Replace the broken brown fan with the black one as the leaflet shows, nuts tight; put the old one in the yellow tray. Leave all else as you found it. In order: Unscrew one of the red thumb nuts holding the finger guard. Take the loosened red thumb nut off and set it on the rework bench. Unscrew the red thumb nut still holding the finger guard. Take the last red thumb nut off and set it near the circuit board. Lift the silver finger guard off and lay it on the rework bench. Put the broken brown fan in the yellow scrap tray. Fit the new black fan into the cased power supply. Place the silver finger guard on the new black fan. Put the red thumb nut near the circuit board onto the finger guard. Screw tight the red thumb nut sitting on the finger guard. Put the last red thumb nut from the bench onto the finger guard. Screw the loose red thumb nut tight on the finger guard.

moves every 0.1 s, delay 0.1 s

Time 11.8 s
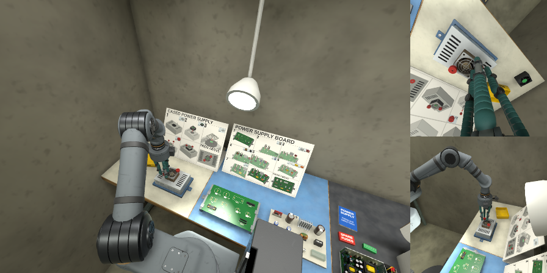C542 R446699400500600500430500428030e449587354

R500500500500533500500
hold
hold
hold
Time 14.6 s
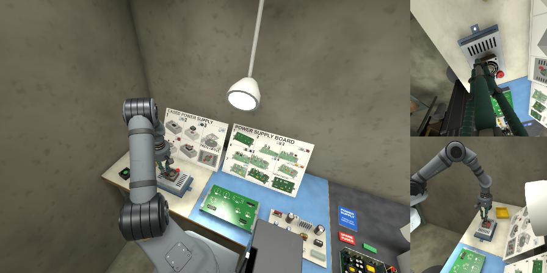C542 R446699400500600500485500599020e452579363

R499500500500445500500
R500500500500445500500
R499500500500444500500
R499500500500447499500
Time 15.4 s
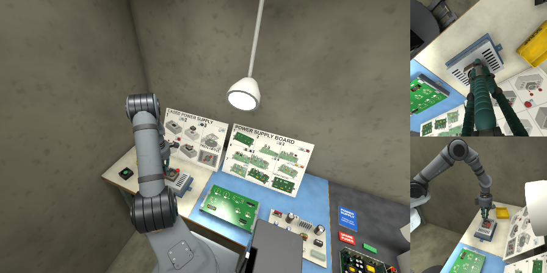C542 R447699400500600500404500528020e454578365

R499500500500503500510
R499500500500508500500
R499500500500526500500
R501500499500545500500
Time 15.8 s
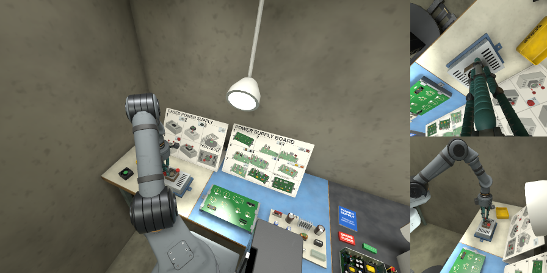C542 R446699400500600500411500545030e453578365

R501500499500554500500
R500500500500556500500
R500500500500556500500
R500500500500556500500
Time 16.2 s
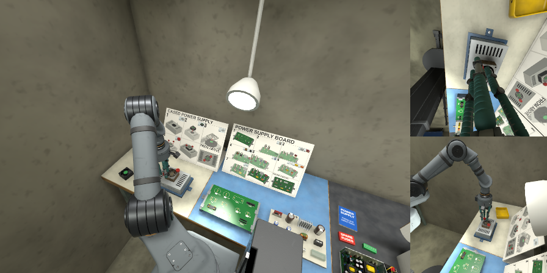C542 R446699400500600500462500593030e452579364

R500500500500556500500
R500500500500556499500
R500500500500556499500e496504494
R500500500501556500500
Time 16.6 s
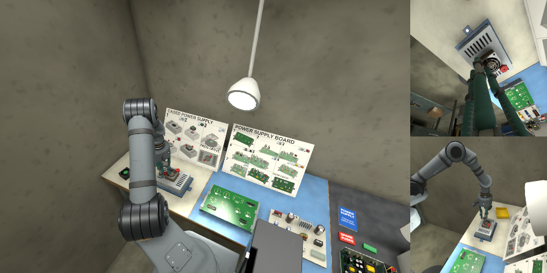C542 R446699400500600499544500590030e451580362

R500500500501556500500
R500500500500555500500
R500500500500555500500
R500500501501556500500
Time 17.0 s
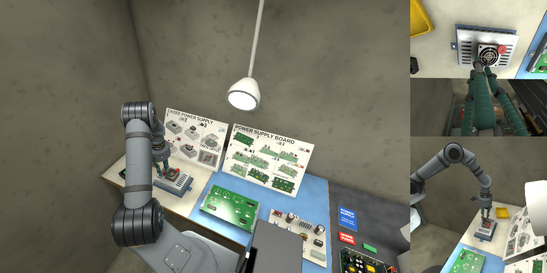C542 R446699400500600500598500518030e450582360

R500500500500556500500
R500500500500556500500
R500500500500556500500
R500500500500556500500
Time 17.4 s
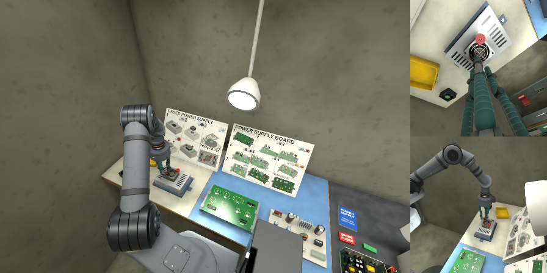C542 R446699400500600500579500438030e450583358

R500500500501556500500
R500500500501556499500
R500500500500555499500
R500500500500555500500e498508493
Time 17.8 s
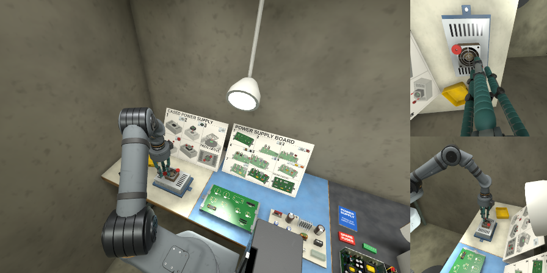C542 R447698400501600500507500400030e449585356

R500500500500556500500
R499500499501556500500
R500500500501556500500
R500500500500552500500
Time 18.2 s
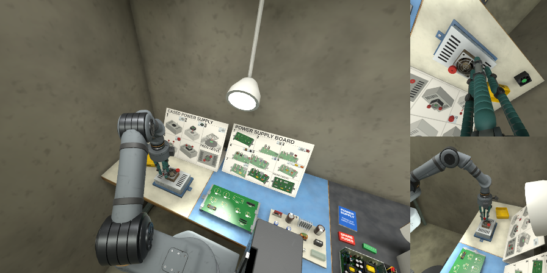C542 R446699400500600500430500428030e449588354

R500500501500532500500
R500500500500512500500
hold
hold
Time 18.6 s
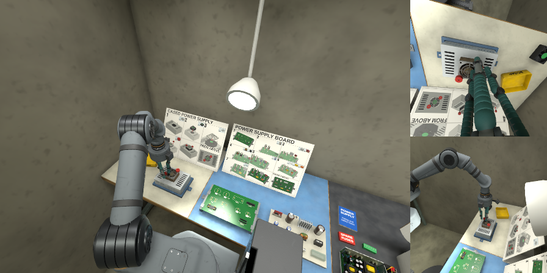C542 R446699400500600500412500452030e449588353

R500500500500497499483
R500500500500492499500
R500500500500474500500
R500500500500455501500
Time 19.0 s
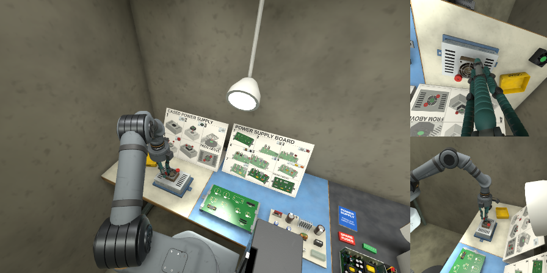C542 R447699400501600500418501443022e448588353

R500500500499446500500
R500500500499444500500
R500500500500444500490
R500500500500444500500
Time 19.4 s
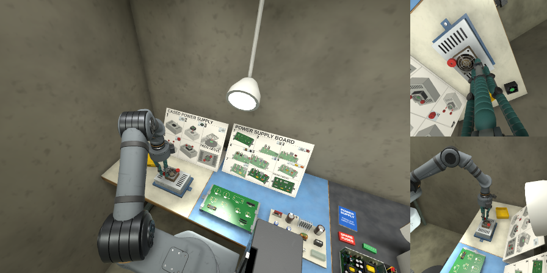C542 R447699400500600500484500401021e449587355

R500500500500444500500
R500500500499444500500
R500500500499444500500
R500500500500444500500
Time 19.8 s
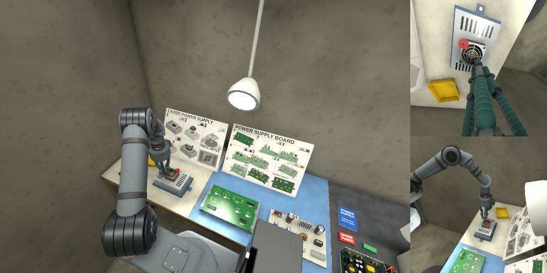C542 R446699400500600500562500422020e449585357

R500500500500444500500
R500500500499444500500
R500500500499444500500
R500500500500444500500
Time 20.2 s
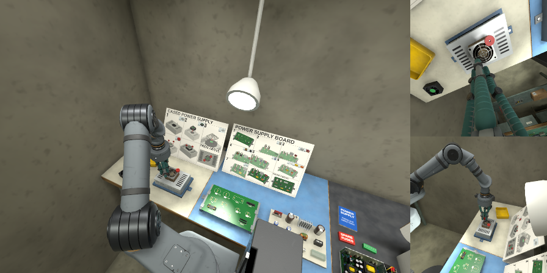C542 R447699400500600500600500494020e450583359

R500500500500444500500
R500500500500444500500
R500500500500444499500
R500500500500444499500
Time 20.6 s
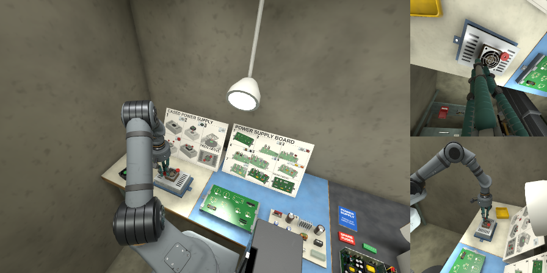C542 R446699400500600500563500577020e451580361

R500500500499444500500
R500500500499444500500
R500500500500445500500
R500500500500445500500
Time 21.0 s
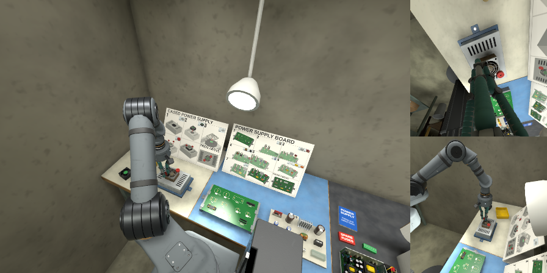C542 R446699400500600500495500600020e452579362

R500500500500444499500
R500500500500444499500
R500500500500444500500
R500500500500448500500
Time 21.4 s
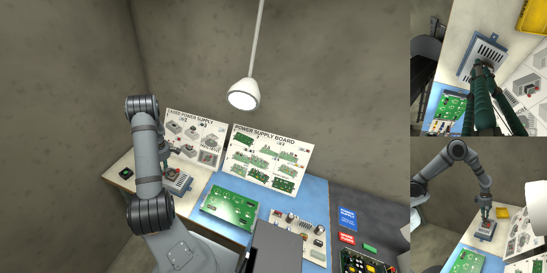C542 R447699400500600500417500555020e453578365

R500500500500467500500
hold
hold
R500500500500500500500
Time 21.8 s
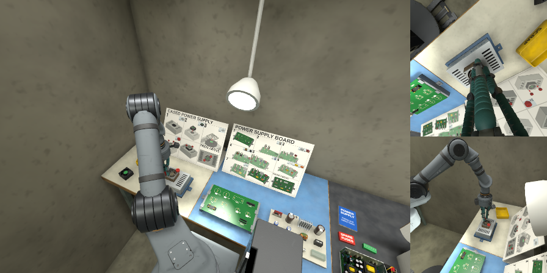C542 R447699400500600500404500529020e454577365

R500500500500500500510
R500500500500502500500
R500500500500507500500
R500500500500526500500
R499500500500545500500e495504494
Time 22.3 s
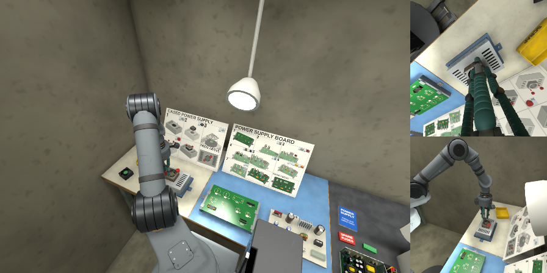C542 R447698400500600500406500533030e454577365

R499500500500554500500
R500500499500556500500
R501500500500556500500
R501500500500556500500
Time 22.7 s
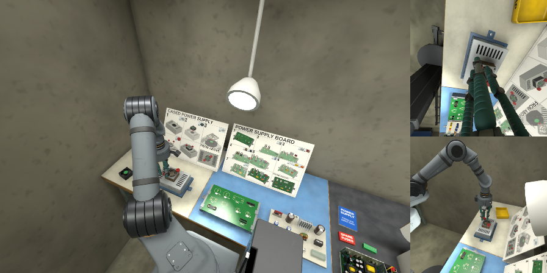C542 R447698400500600500462500593030e452579363

R500500500500556499500
R499500500500556499500
R499500500500556500500
R500500500501556500500
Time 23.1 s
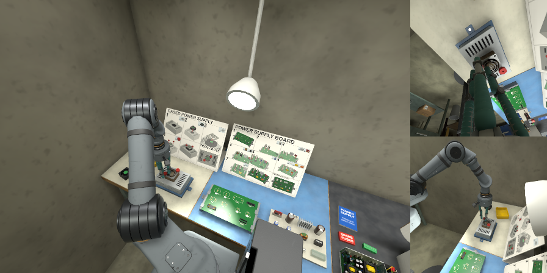C542 R446698400501600500534500594030e451580362

R501500500501556500500
R500500500500555500500
R500500500500555500500
R500500500500556500500
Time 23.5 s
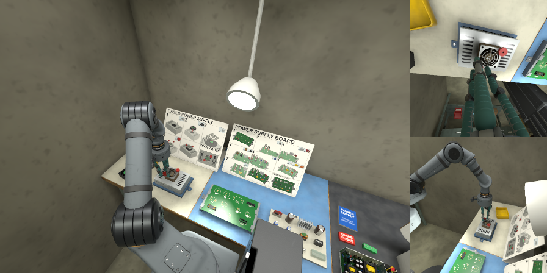C542 R446698400500600500596500528030e450582360

R500500500501556500500
R500500500501556500500
R500500500500556500500
R500500500500556500500
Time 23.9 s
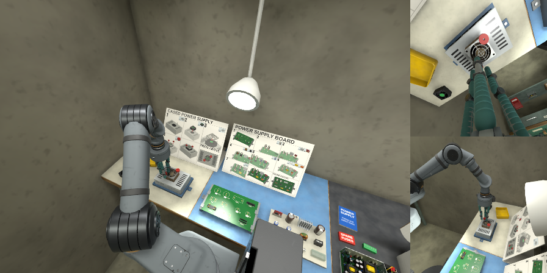C542 R446698400500600500590500456030e450583358

R500500500500556500500
R500500500500555500500
R500500500501555499500
R500500500501556499500
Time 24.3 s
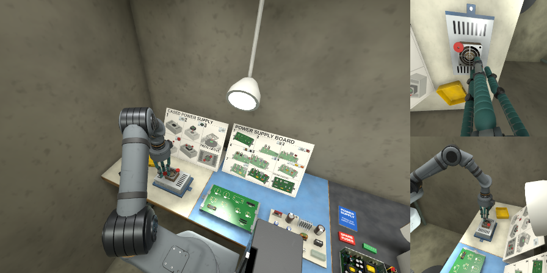C542 R447698400500600499528500404030e450585357

R500500500500556500500
R500500500500552500500
R500500501500533500500
hold
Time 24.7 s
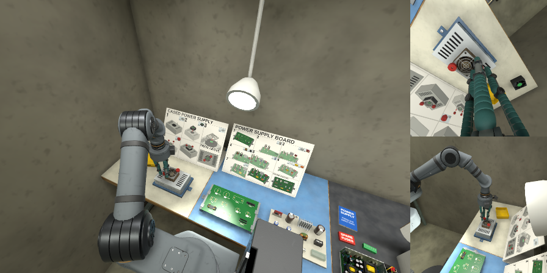C542 R446698400500600500444500417030e449587355

R500500500
hold
R500500500501499500483
R500500500500498500500
